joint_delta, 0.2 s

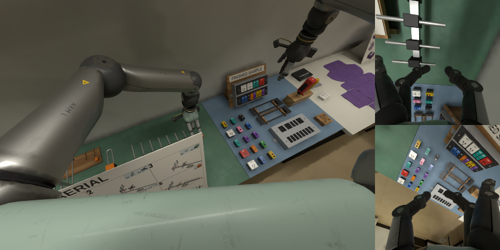R joints 114 40 -129 55 -81 27 131, 633 -482 414, 0 0 -100, 86 -51 0, 27, tips 0 -23 145, 23 93 137, 0 21 146, -23 102 129. L joints 86 -4 -117 69 -64 5 7, 535 -47 178, 0 2 -100, 93 37 1, 29, tips 0 24 145, 23 -102 129, 0 -23 147, -23 -101 131. Torso joints 937. Base. Camera 129 -16 848, 52 -3 -86, -7 -100 -1

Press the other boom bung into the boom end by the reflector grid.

R496498497491502504495501t500500500i500505496m500500500r500500500 L499496499493500502498499t500500500m500500500r500498498 B482550501
